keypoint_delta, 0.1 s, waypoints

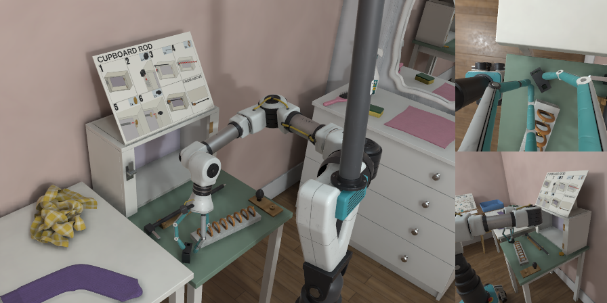R -36 1087 1084, -7 97 -23, -40 19 90, 21, tips 0 -7 200, 32 16 196, -6 3 199. Base. Camera 1133, 4 54 84, 100 -7 0

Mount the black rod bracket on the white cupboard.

R499514499510500502514500494t500500500i487509504m500500500 B500500500
